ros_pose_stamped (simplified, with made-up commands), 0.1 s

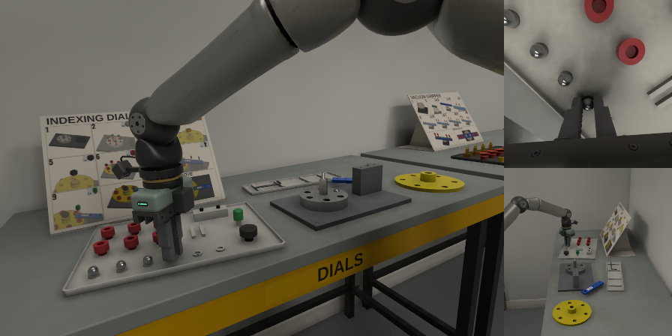R 526 -459 21, 0 0 -100, -69 -73 0, 14. Camera 587 10 260, -42 -88 -22, -89 44 -6
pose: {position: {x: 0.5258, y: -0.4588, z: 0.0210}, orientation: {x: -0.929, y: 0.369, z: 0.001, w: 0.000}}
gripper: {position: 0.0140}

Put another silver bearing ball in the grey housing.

pose: {position: {x: 0.5258, y: -0.4588, z: 0.0260}, orientation: {x: -0.929, y: 0.369, z: 0.000, w: 0.000}}
gripper: {position: 0.0000}
